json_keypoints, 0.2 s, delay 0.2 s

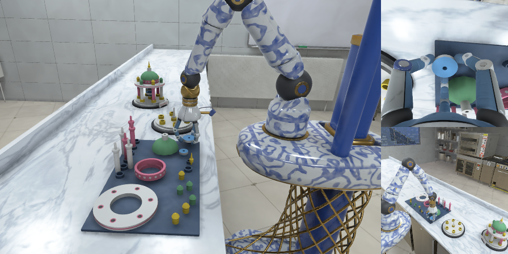R 405 -89 31, 0 0 -100, 44 90 0, 45, tips 0 -31 146, 27 15 146, -26 16 146. Base. Camera 389 849 509, 1 -91 -41, -100 -2 2
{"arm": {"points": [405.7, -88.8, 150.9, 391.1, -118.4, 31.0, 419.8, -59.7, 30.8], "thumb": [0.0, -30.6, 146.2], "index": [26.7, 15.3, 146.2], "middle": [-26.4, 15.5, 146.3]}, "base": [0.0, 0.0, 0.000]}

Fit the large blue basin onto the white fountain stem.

{"arm": {"points": [425.1, -140.7, 199.0, 413.6, -163.6, 79.1, 435.8, -118.3, 79.0], "thumb": [0.0, -26.4, 145.0], "index": [20.8, 12.2, 144.7], "middle": [-20.6, 11.6, 144.3]}}
